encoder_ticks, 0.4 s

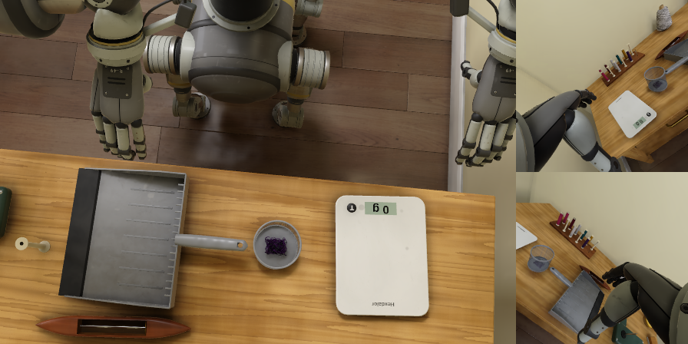R joints 124 40 -79 129 -105 98 -94, 523 -70 331, 0 0 -100, 100 0 0, 81, tips 13 -10 103, 18 89 104, 3 90 105, -11 90 102, -24 88 86. L joints 26 71 31 131 79 -99 33, 471 363 313, 1 -6 -100, -100 -1 -1, 81, tips 12 28 92, 18 -105 94, 3 -107 94, -11 -106 92, -24 -100 75. Torso joints 198. Camera 714 98 1022, -19 -1 -98, -9 100 1
3457,2500,1153,3513,855,3164,983,81,13,-10,103,18,89,104,3,90,105,-11,90,102,-24,88,86,2339,2853,2402,3544,2949,923,2424,81,12,28,92,18,-105,94,3,-107,94,-11,-106,92,-24,-100,75,198

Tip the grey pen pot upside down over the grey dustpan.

3457,2501,1153,3513,855,3164,983,81,13,-10,103,18,89,104,3,90,105,-11,90,102,-24,88,86,2344,2739,2276,3519,2918,1079,2529,81,13,27,94,18,-104,95,3,-105,96,-11,-105,93,-25,-101,75,198
